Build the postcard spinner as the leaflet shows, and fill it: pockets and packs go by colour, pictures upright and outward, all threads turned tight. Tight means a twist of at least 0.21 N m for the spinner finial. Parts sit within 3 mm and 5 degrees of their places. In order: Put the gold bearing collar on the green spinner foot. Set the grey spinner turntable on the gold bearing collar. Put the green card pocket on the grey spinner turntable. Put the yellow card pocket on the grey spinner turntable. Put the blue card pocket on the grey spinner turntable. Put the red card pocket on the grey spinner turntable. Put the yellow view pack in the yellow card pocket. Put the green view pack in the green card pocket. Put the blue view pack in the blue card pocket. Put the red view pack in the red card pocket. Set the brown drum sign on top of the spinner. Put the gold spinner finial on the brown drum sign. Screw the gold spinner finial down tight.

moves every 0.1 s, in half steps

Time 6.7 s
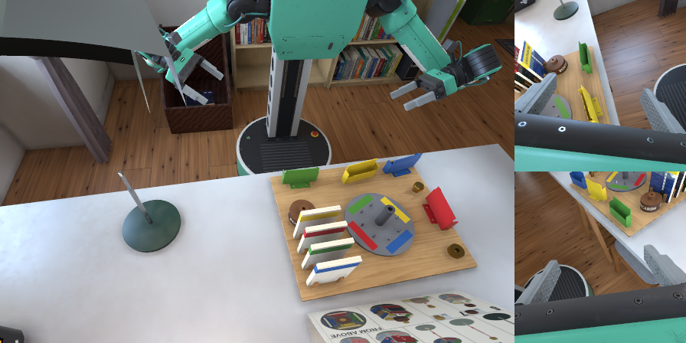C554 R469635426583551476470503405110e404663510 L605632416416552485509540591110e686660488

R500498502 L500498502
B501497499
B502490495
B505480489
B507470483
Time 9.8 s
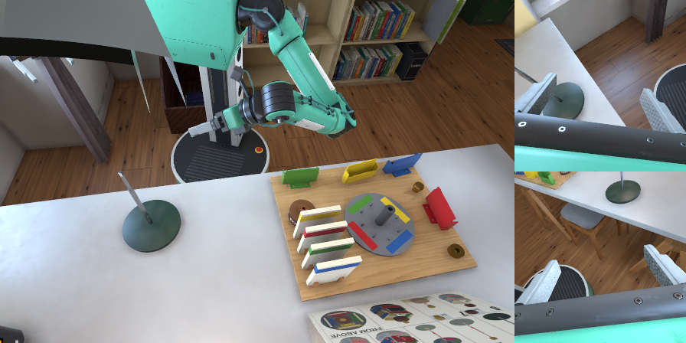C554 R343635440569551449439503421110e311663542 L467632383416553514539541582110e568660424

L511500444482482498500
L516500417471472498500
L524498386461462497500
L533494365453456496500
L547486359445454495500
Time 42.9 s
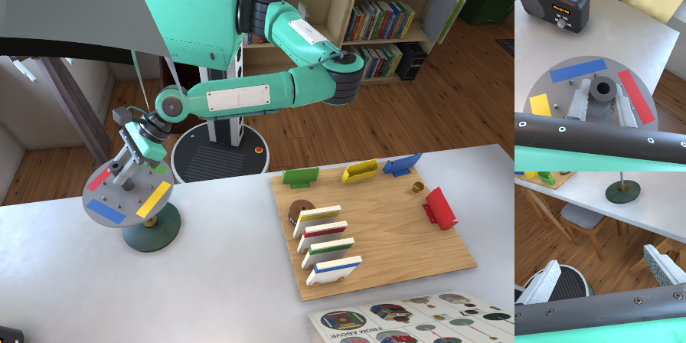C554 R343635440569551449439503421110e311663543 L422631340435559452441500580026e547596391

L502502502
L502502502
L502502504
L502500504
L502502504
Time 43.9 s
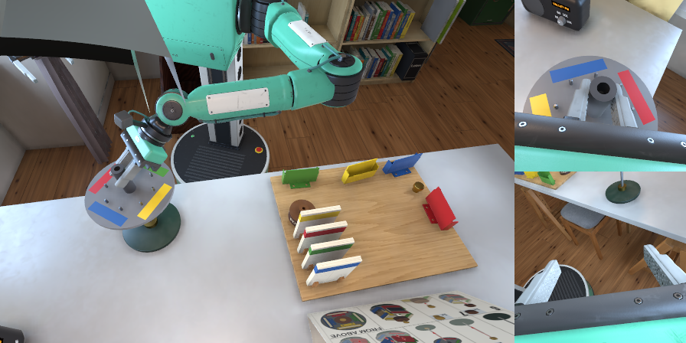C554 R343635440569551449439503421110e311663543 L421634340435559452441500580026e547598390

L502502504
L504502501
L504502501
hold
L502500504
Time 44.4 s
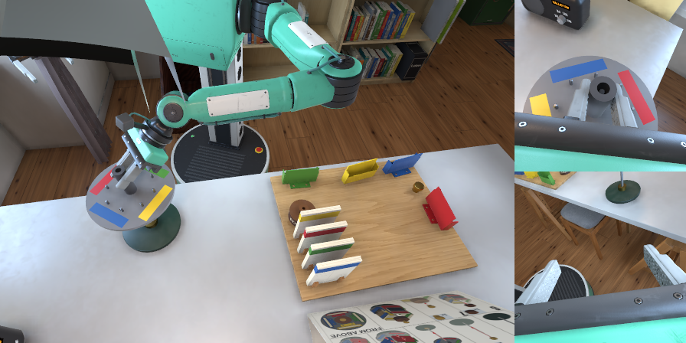C554 R343635440569551449439503421110e311663543 L422635340435559452441500580026e547599390

L502502504
L502502504
L502502502
hold
L502500502
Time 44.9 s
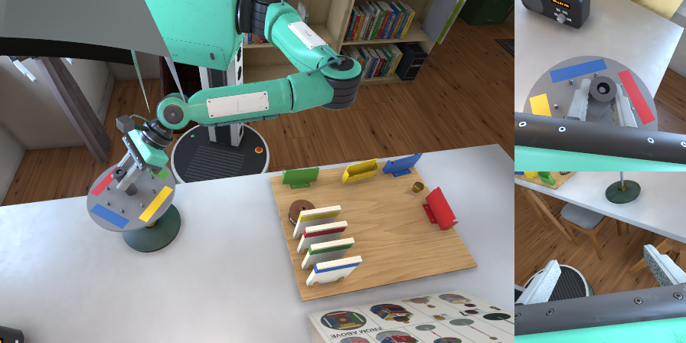C554 R343635440569551449439503421110e311663543 L421636340435559452440500580026e547599390

L502502504
hold
L504502501
L504502501
L504502501
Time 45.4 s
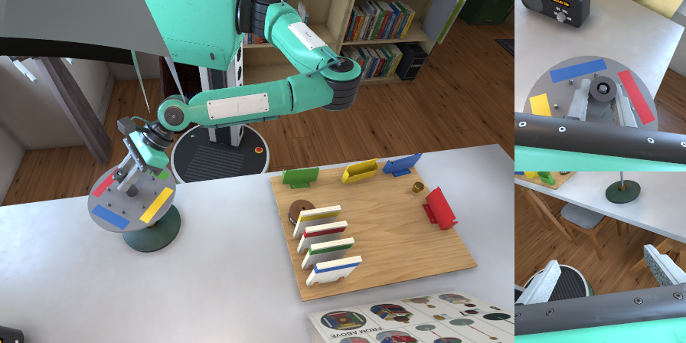C554 R343635440569551449439503421110e311663543 L422638340435559452441500580026e547600390

L502502504
L502502504
L502502504
L502500502
L502500502
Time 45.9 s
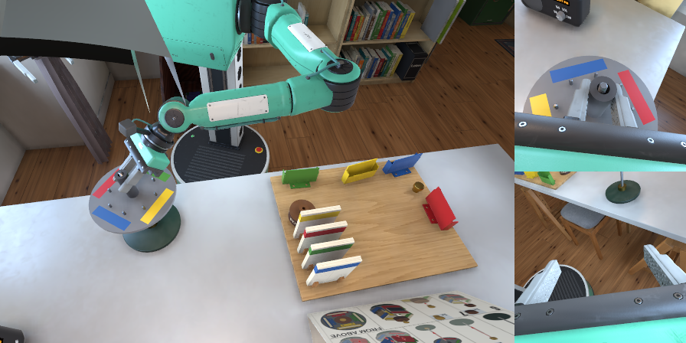C554 R343635440569551449439503421110e311663543 L421639340435559452441500580026e547601390

L502500502
L502502504
L502502504
L504502501
L504500501
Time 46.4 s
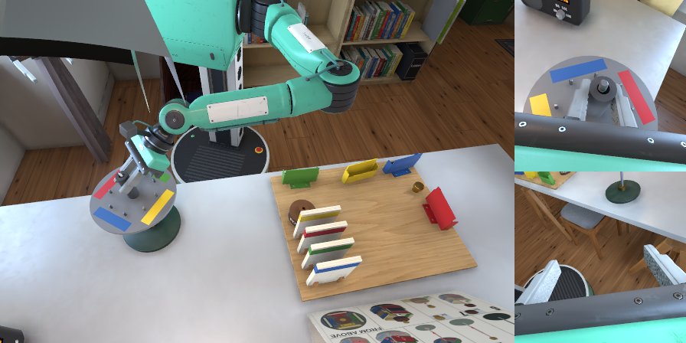C554 R343635440569551449439503421110e311663543 L421640340435559452441500580026e547602390

L502502502
L502502504
L502502504
L502502502
L504502501
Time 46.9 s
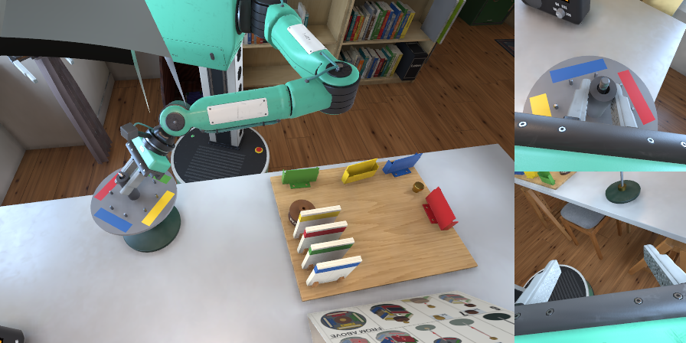C554 R343635440569551449439503421110e311663543 L421642340435559452440500580026e547603390

L504500501
L502500504
L502502504
L502502504
L502502502
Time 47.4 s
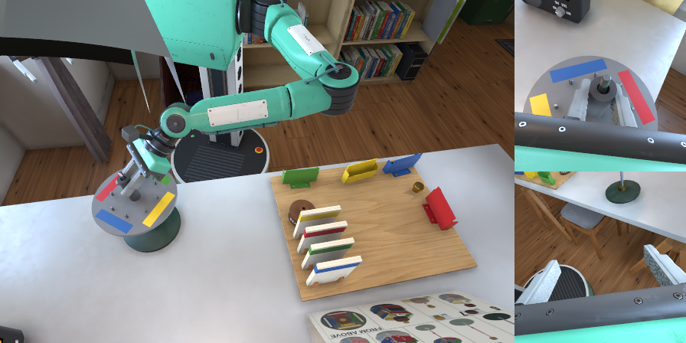C554 R343635440569551449439503421110e311663543 L421643340435559452440500580026e547604390

hold
L502500502
L504500501
L504502501
L502502504
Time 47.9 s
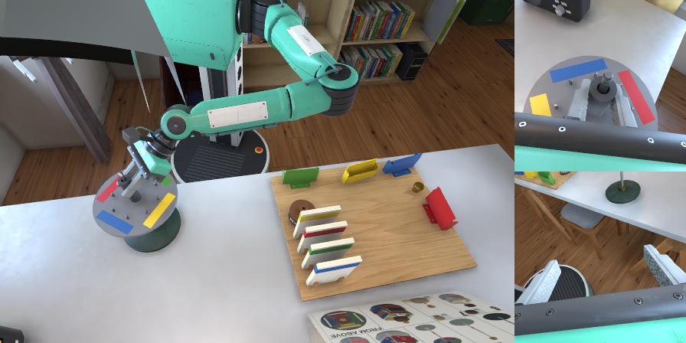C554 R343635440569551449439503421110e311663543 L422644340435559452441500580026e547604390

L502502504
L502502504
L502502502
L502502502
L502502502
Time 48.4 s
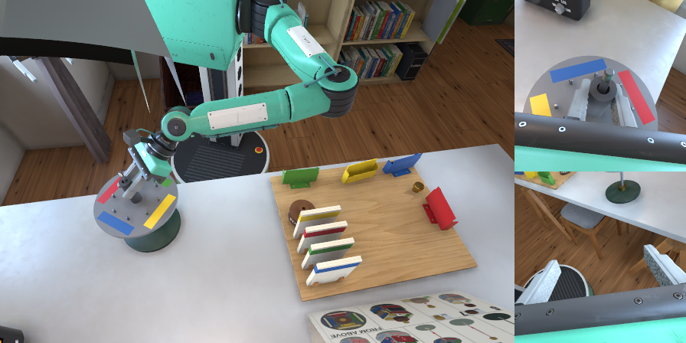C554 R343635440569551449439503421110e311663543 L421646340435559452440500580026e547605390

L502502504
L502502504
hold
L502502502
hold
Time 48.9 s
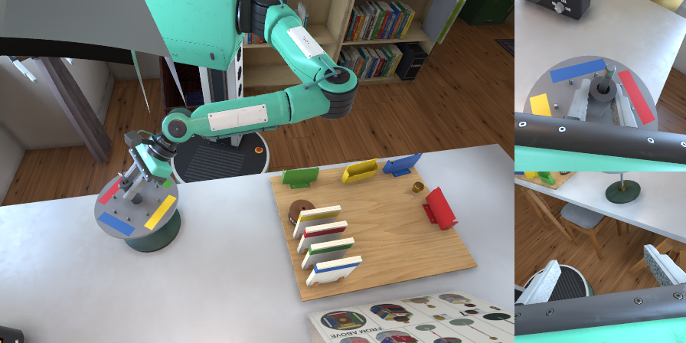C554 R343635440569551449439503421110e311663543 L421647340435559452440500580026e547606390

L502502502
L502500504
L502502504
hold
L502502502
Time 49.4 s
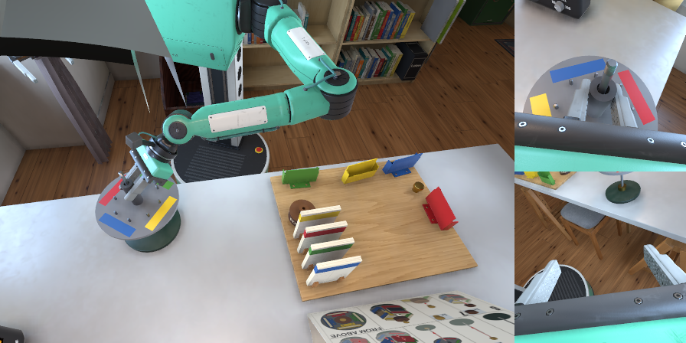C554 R343635440569551449439503421110e311663543 L422648340435559452440500580026e547607390

L502502502
L502502502
L502500502
hold
hold
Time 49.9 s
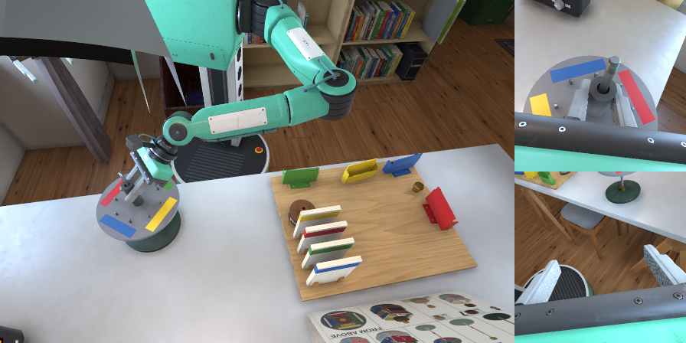C554 R343635440569551449439503421110e311663543 L422649340435559452440500580026e547608390

hold
L502510504
L502528504498498502500
L502554504
L502570502e492546501
